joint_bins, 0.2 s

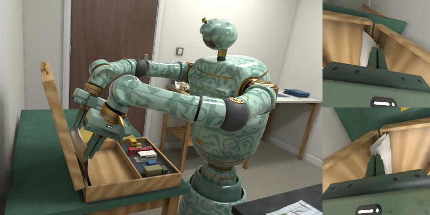R joints 107 2 -93 50 -120 79 -64, 718 6 135, 40 16 -90, -92 1 -40, 2. L joints 99 33 -79 68 -128 86 -82, 720 221 132, 40 -15 -91, 92 0 40, 2. Torso joints 212. Base. Camera 858 867 464, -46 -85 -26, -89 44 12

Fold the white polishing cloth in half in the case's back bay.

124 132 126 139 125 127 138 8 123 132 126 137 127 128 133 8 128 128 128 128
